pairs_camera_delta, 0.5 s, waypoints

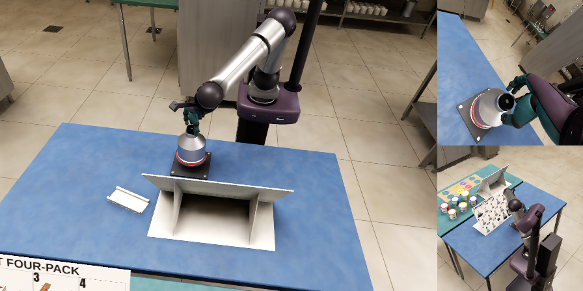R -96 -67 1078, -7 73 68, -36 -66 66, 54, tips 11 12 124, 25 81 125, 6 81 125, -10 41 58, -22 40 54. Base. Camera 893, 7 -73 -68

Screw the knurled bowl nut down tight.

position x=+13 y=-43 z=-26 rotation rx=+0.1 ry=-0.5 rz=-0.7 grip=-1 thumb thumb_x=+3 thumb_y=+0 thumb_z=+0 index index_x=+0 index_y=+1 index_z=+0 middle middle_x=+0 middle_y=-1 middle_z=+0 ring ring_x=+0 ring_y=+1 ring_z=+5 little little_x=+1 little_y=-2 little_z=+4 | base forward=+0 left=+0 turn_left=+0.0
